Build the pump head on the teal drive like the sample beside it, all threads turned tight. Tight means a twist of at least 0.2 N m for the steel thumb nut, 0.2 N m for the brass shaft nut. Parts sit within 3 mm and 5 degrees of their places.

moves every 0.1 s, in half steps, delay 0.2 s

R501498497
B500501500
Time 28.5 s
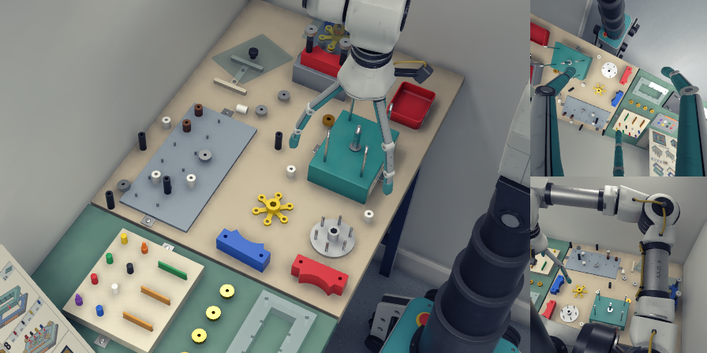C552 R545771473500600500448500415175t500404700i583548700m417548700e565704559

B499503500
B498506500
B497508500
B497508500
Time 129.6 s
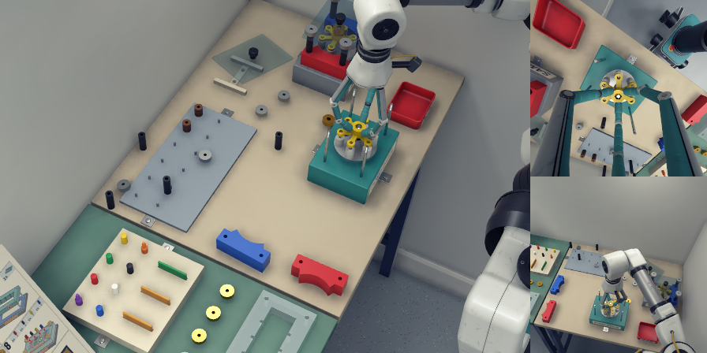C552 R559829533500600499457499410021t500483698i513508698m485508699e644769556

Ri484490493
R501500497
R501504497
R501510497
R501514497
R501512497
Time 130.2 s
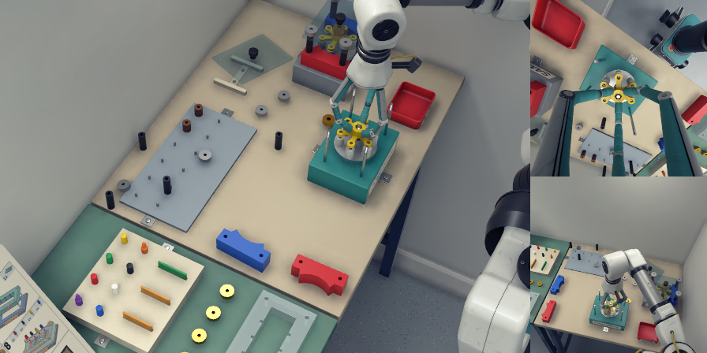C552 R559830533500600499457499410021t500483698i513508698m485508699e644769556

hold
hold
hold
Rt500506498i492495497m509495497
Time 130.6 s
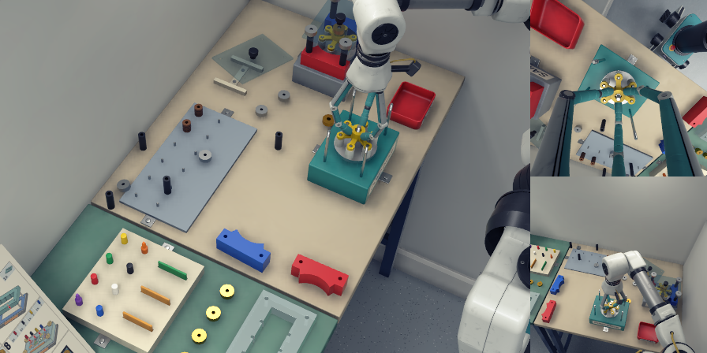C552 R559832533500600499457499410021t500483698i513508698m485508699e644770556

Rt500501500i500500501m500500501
Rt500499500i501500500m499500500
Rt500498500i501501500m499501500
Ri501501499m498501499
Rt500498500i502501500m498501500
Rt500497500i503501500m497501500
Ri504502500m497502500
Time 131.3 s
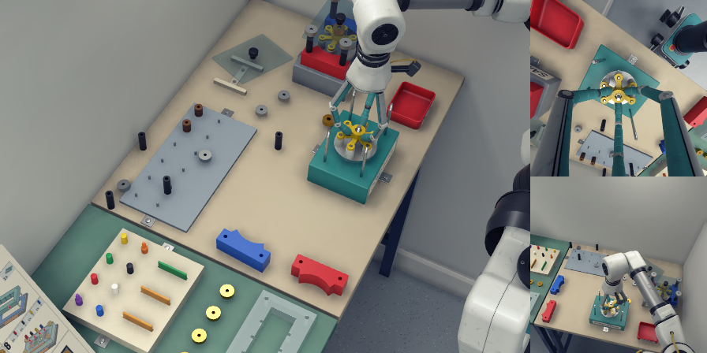C552 R559832533500600499457499410026t500480698i516510699m483510699e644770556

Rt500498500
Rt500498501i503502501
R501488497m499501501
R501474497
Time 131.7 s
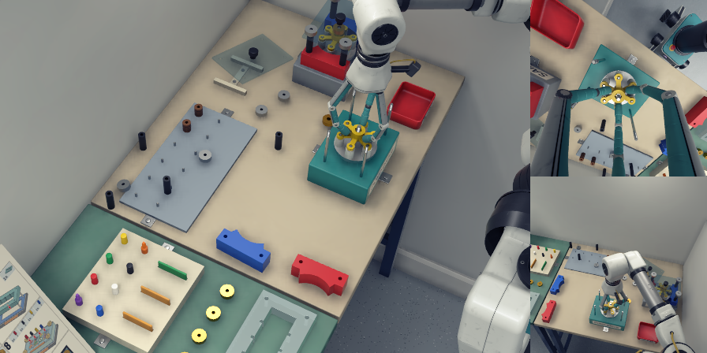C552 R559832533500600499457499410033t500477698i519511699m479512699e644770556

R497452506500494500500t500499500
R489432522500484500500
R478416548500468500500
R468410576500450500500e474468498
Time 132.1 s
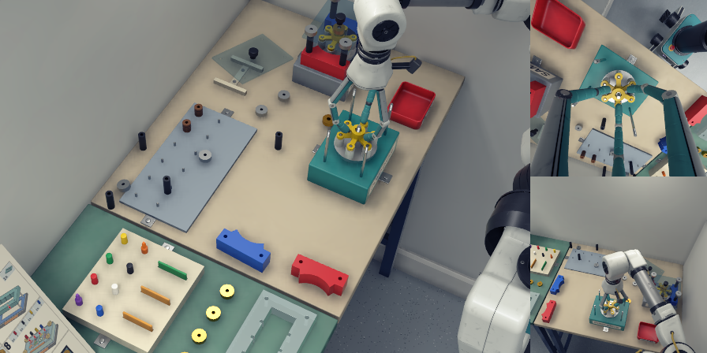C552 R559829533500600499457499410037t500476699i521513700m478513700e644769556

R458416600500434500500
R452430614501422502500
R454476606503414501500
R466540584503410501500
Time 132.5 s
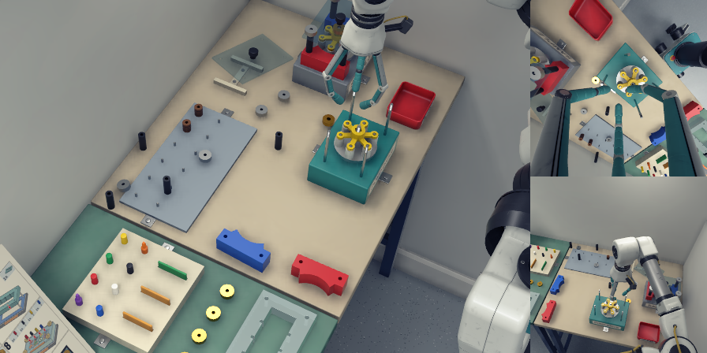C552 R554816544500600499480499402037t500475699i521513700m478513700e640764556

R480596552503410501500
R491630525503414501500
R498636508504424503500
R500628500504436503500e514540504
